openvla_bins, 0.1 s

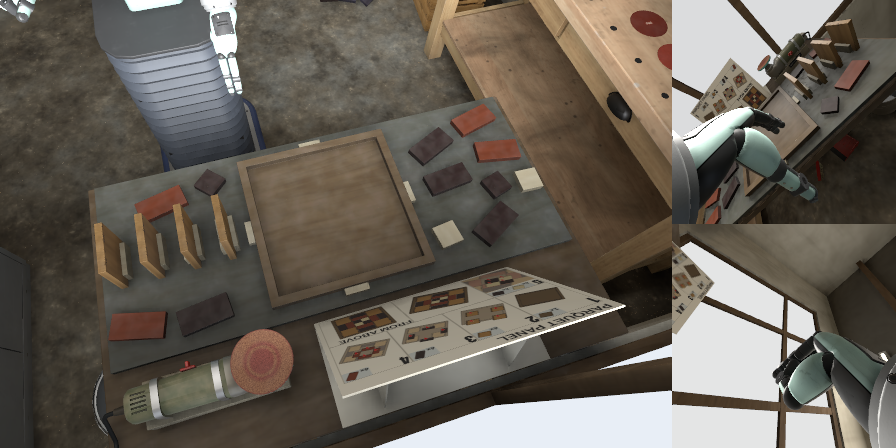R -338 -226 465, 25 93 -27, 89 -33 -31, 0, tips 18 37 68, 14 40 105, 6 37 62. L -211 -305 866, -3 41 91, -29 -88 38, 81, tips 13 10 103, 20 -89 104, 5 -89 105. Base. Camera 861, 3 -41 -91

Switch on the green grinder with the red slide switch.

125 134 140 168 153 136 0 128 128 128 128 128 128 128 128 128 128 128 128 128 128 128 255 128 128 128 128 128 128 128 128 128 128 128 128
